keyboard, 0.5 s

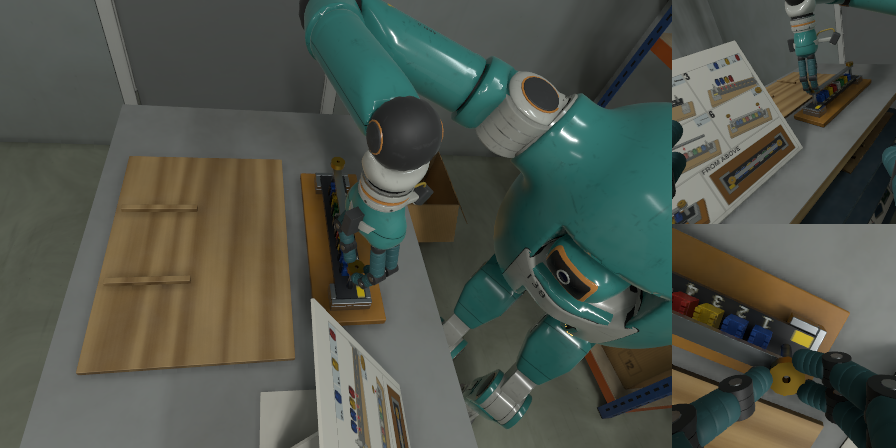R 105 489 323, -1 100 0, 57 0 -82, 14, tips 0 -16 145, 12 14 146, -12 16 146. L 387 370 24, -79 20 58, 61 28 74, 126, tips 0 75 145, 12 -74 147, -12 -74 147. Base. Camera 1439, 12 78 62, 99 -15 0

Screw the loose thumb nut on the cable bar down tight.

R> w1 e1 z9 thumb 0 -15 4 index 0 12 3 middle 0 13 3
